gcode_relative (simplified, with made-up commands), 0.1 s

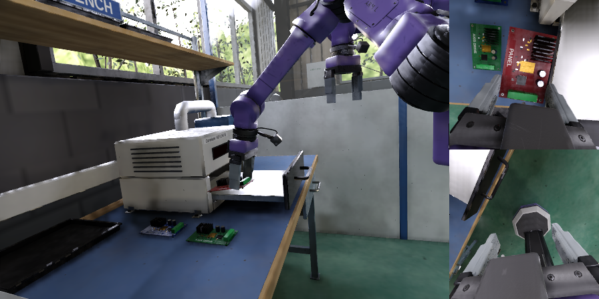R 463 26 332, 0 0 -100, 0 -100 0, 94. L 510 379 129, 14 13 -98, 64 -77 -1, 79. Camera -189 695 340, 92 -36 -15, -38 -92 -10

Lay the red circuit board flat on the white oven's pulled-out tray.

T1 G91 G1 X-1.3 Y-4.4 Z0.0
T2 G91 G1 X15.3 Y-18.6 Z0.3 A0.2 B-0.5 C-0.6 S72.9
